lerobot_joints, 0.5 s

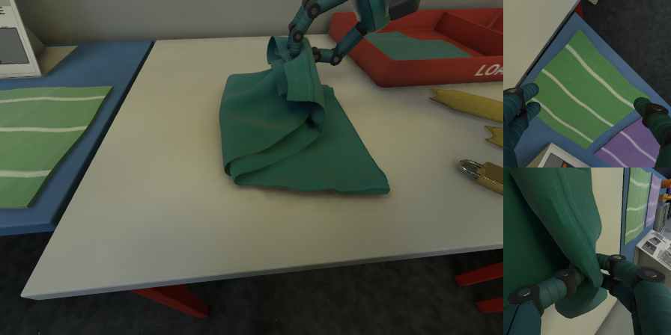R joints 42 63 -38 92 112 -55 -60, 500 -193 907, 21 75 -63, 13 61 78, 2, tips 0 -7 141, 12 11 145, -12 13 145. L joints 74 69 -49 99 92 -102 -16, 461 291 1027, -1 -1 -100, -48 88 0, 105, tips 0 62 146, 12 -61 147, -12 -61 147. Torso joints 486. Base. Head -16 50. Camera 182 -21 1039, 62 -18 -77, -27 -96 0
{"right_j1.pos": 42.2, "right_j2.pos": 62.6, "right_j3.pos": -38.3, "right_j4.pos": 92.3, "right_j5.pos": 111.8, "right_j6.pos": -54.5, "right_j7.pos": -60.5, "right_grip.pos": 2, "right_thumb_x.pos": 0.0, "right_thumb_y.pos": -7.3, "right_thumb_z.pos": 141.2, "right_index_x.pos": 11.5, "right_index_y.pos": 11.4, "right_index_z.pos": 145.0, "right_middle_x.pos": -11.5, "right_middle_y.pos": 12.5, "right_middle_z.pos": 145.4, "left_j1.pos": 73.8, "left_j2.pos": 69.2, "left_j3.pos": -49.0, "left_j4.pos": 99.1, "left_j5.pos": 92.5, "left_j6.pos": -102.0, "left_j7.pos": -15.6, "left_grip.pos": 83, "left_thumb_x.pos": 0.0, "left_thumb_y.pos": 61.6, "left_thumb_z.pos": 145.6, "left_index_x.pos": 11.5, "left_index_y.pos": -60.6, "left_index_z.pos": 146.5, "left_middle_x.pos": -11.5, "left_middle_y.pos": -60.6, "left_middle_z.pos": 146.8, "t1.pos": 486.4, "forward.pos": 0.0, "left.pos": 0.0, "turn_left.pos": 0.0, "pan.pos": -15.9, "tilt.pos": 50.1}

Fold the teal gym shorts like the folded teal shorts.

{"right_j1.pos": 36.9, "right_j2.pos": 62.1, "right_j3.pos": -34.4, "right_j4.pos": 87.9, "right_j5.pos": 116.9, "right_j6.pos": -56.5, "right_j7.pos": -69.8, "right_grip.pos": 0, "right_thumb_x.pos": 0.0, "right_thumb_y.pos": 15.3, "right_thumb_z.pos": 127.7, "right_index_x.pos": 11.5, "right_index_y.pos": -9.8, "right_index_z.pos": 134.4, "right_middle_x.pos": -11.5, "right_middle_y.pos": -10.8, "right_middle_z.pos": 133.8, "left_j1.pos": 73.8, "left_j2.pos": 69.2, "left_j3.pos": -49.0, "left_j4.pos": 99.1, "left_j5.pos": 92.5, "left_j6.pos": -102.1, "left_j7.pos": -15.6, "left_grip.pos": 83, "left_thumb_x.pos": 0.0, "left_thumb_y.pos": 61.7, "left_thumb_z.pos": 145.6, "left_index_x.pos": 11.5, "left_index_y.pos": -60.0, "left_index_z.pos": 147.0, "left_middle_x.pos": -11.5, "left_middle_y.pos": -60.2, "left_middle_z.pos": 147.2, "t1.pos": 486.4, "forward.pos": 0.0, "left.pos": 0.0, "turn_left.pos": 0.0, "pan.pos": -15.8, "tilt.pos": 50.0}
